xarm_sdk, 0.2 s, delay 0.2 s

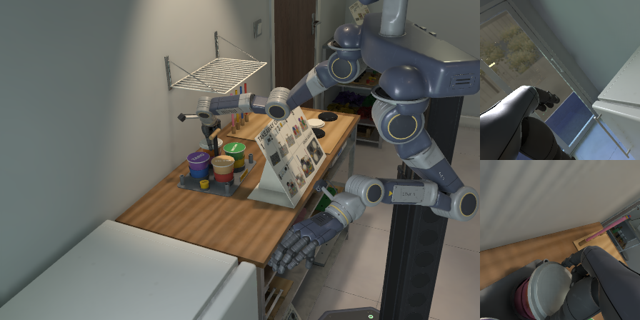R 535 -607 115, -9 -2 -100, -2 -100 3, 67, tips 14 -10 124, 15 100 125, 6 44 66, -10 42 59, -21 40 54. L 360 389 287, 43 25 -87, -75 -43 -50, 96, tips 15 12 123, 21 -106 124, 4 -106 125, -13 -107 122, -28 -104 102. Base. Camera 506 1201 1009, -4 -88 -48, -100 8 -5
right.set_servo_cartesian([535.3, -606.6, 115.2, 178.5, 5.1, -1.1])
right.set_gripper_position(590)
right.move_thumb(14.4, -9.5, 123.8)
right.move_index(15.0, 100.4, 125.4)
right.move_middle(6.1, 43.8, 66.5)
right.move_ring(-9.8, 41.6, 58.9)
right.move_little(-21.5, 40.3, 53.8)
left.set_servo_cartesian([359.9, 388.5, 286.7, -150.0, 0.1, -60.2])
left.set_gripper_position(850)
left.move_thumb(15.0, 12.0, 123.1)
left.move_index(21.1, -105.7, 124.2)
left.move_middle(4.0, -106.2, 125.3)
left.move_ring(-12.5, -106.9, 121.5)
left.move_little(-28.1, -104.4, 102.2)
base.move(0.0, 0.0, 0.0)

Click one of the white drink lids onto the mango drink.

right.set_servo_cartesian([534.9, -606.1, 110.0, 178.5, 5.2, -1.1])
right.set_gripper_position(446)
right.move_thumb(16.4, 16.3, 126.7)
right.move_index(15.9, 75.0, 127.5)
right.move_middle(6.0, 44.8, 65.5)
right.move_ring(-9.8, 42.6, 57.9)
right.move_little(-21.5, 41.3, 52.8)
left.set_servo_cartesian([360.4, 388.1, 286.8, -150.0, 0.1, -60.2])
base.move(0.1, 0.0, 0.0)
